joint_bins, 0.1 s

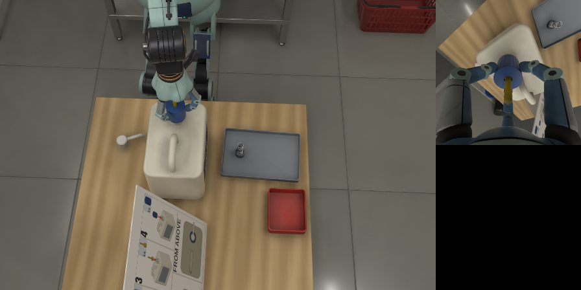R joints -13 29 72 -3 70 -19, 552 122 224, 0 -1 -100, 84 54 -1, 44, tips 0 -30 146, 26 14 146, -26 15 146. Torso joints 231. Camera 1185 313 1310, -44 -6 -89, -12 99 -1

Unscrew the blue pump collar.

128 128 128 128 128 89 51 128 128 128 128 128 128 128 128 128 128
